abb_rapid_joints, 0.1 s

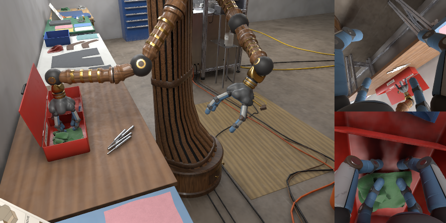R joints 104 40 48 64 -28 -92 -158, -350 -788 876, 1 0 -100, 98 21 1, 50, tips 0 -35 179, 34 0 179, 0 34 179, -34 0 178. L joints -49 60 -34 26 65 -75 -170, 407 -547 990, -44 -39 -81, 70 -72 -2, 160, tips 0 89 179, 90 0 179, 0 -90 179, -90 0 179. Torso joints 530. Base. Camera 643 -1505 1599, -41 76 -51, 89 46 -3
T_ROB_R: MoveAbsJ [103.6,39.8,48.4,63.6,-28.0,-92.3,-158.1], vmax, fine, tool0;
T_ROB_R: g_MoveTo 50.0;
T_ROB_R: Set_thumb [0.0,-35.1,179.1];
T_ROB_R: Set_index [34.2,0.1,178.5];
T_ROB_R: Set_middle [0.0,34.4,178.7];
T_ROB_R: Set_ring [-34.2,-0.5,178.5];
T_ROB_L: MoveAbsJ [-48.8,59.7,-33.8,26.3,65.1,-74.6,-169.8], vmax, fine, tool0;
T_ROB_L: g_MoveTo 159.7;
T_ROB_L: Set_thumb [0.0,89.4,178.5];
T_ROB_L: Set_index [89.6,0.1,178.9];
T_ROB_L: Set_middle [0.0,-89.9,178.7];
T_ROB_L: Set_ring [-90.1,0.0,179.1];
Set_torso [530.3];
Set_base [0.0,0.0,0.0];

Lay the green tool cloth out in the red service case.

T_ROB_R: MoveAbsJ [103.6,39.8,48.4,63.6,-28.0,-92.2,-158.1], vmax, fine, tool0;
T_ROB_R: g_MoveTo 50.2;
T_ROB_R: Set_index [34.6,0.1,178.7];
T_ROB_R: Set_middle [0.0,34.8,178.9];
T_ROB_R: Set_ring [-34.5,-0.5,178.6];
T_ROB_L: g_MoveTo 159.5;
T_ROB_L: Set_thumb [0.0,89.6,178.5];
T_ROB_L: Set_index [90.2,0.1,178.4];
T_ROB_L: Set_middle [0.0,-89.4,178.5];
T_ROB_L: Set_ring [-90.2,0.0,178.5];
Set_base [-0.1,0.0,0.0];
